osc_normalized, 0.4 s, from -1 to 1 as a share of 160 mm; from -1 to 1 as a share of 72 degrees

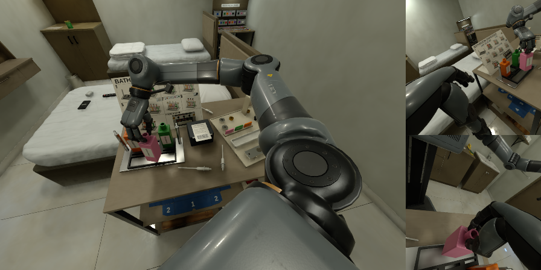R 502 -85 195, 0 0 -100, -46 89 0, 15, tips 17 30 123, 25 62 125, 6 61 124, -13 42 57. L 618 356 303, -16 -30 -94, -68 72 -11, 96, tips 17 13 122, 29 -106 123, 6 -107 125, -18 -107 121. Base. Head -38 48. Camera 113 -48 564, 53 -41 -74, -62 -79 0

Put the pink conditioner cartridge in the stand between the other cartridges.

[0.501, -0.143, -0.036, -0.006, 0.000, 0.171, 1.00, 0.000, 0.000, 0.000, 0.000, 0.000, 0.000, 0.000, 0.000, 0.000, 0.000, 0.000, 0.000, 0.000, 0.000, 0.000, 0.000, 0.000, 0.000, -1.00, 0.000, 0.000, 0.000, 0.000, 0.000, 0.000, 0.000, 0.000, 0.000, 0.000, 0.000, 0.000, 0.000, 0.000, 0.000, 0.000, 0.000]
